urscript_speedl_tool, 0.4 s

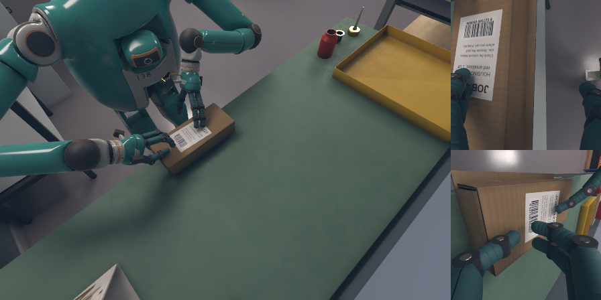R -210 637 411, 61 63 48, 46 -77 44, 13, tips 0 -15 145, 12 14 146, -12 15 147. L -163 673 552, -14 81 -57, -59 39 71, 126, tips 0 75 145, 12 -74 147, -12 -75 146. Base. Camera 716, -5 85 53, 100 6 0

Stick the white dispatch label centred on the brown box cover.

speedl(in_tool([0.001, -0.004, 0.005, 0.00, 0.00, 0.00]), a=5) # right
rq_move(202) # right
set_thumb([0.000, -0.003, 0.002]) # right
set_index([0.000, 0.000, 0.000]) # right
set_middle([0.000, 0.000, 0.000]) # right
speedl(in_tool([0.062, -0.010, 0.018, 0.00, 0.00, 0.00]), a=5) # left
rq_move(0) # left
set_thumb([0.000, 0.000, 0.000]) # left
set_index([0.000, 0.000, 0.000]) # left
set_middle([0.000, -0.001, -0.001]) # left
set_base([0.000, 0.000, 0.000])
